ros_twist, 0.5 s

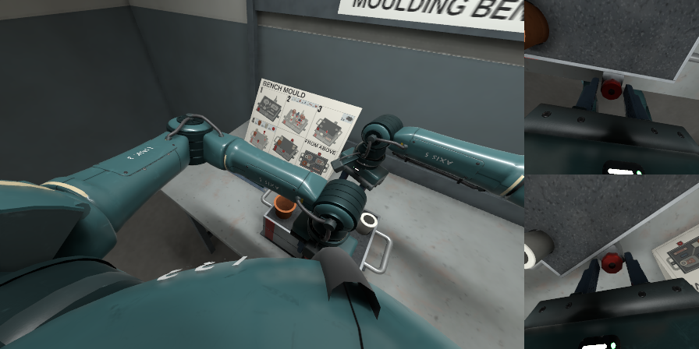R 508 -106 135, 0 1 -100, 63 78 1, 44. L 284 -33 136, -1 0 -100, -34 -94 0, 44. Base. Camera 104 26 581, 63 22 -74, 33 -95 0

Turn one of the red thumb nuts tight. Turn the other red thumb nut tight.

right_twist: {linear: {x: -0.001, y: 0.000, z: 0.000}, angular: {x: 0.00, y: 0.00, z: 1.90}}
right_gripper: {position: 0.044}
left_twist: {linear: {x: 0.000, y: 0.000, z: -0.001}, angular: {x: 0.01, y: 0.01, z: 1.89}}
left_gripper: {position: 0.044}
cmd_vel: {linear: {x: 0.000, y: 0.000}, angular: {z: 0.000}}
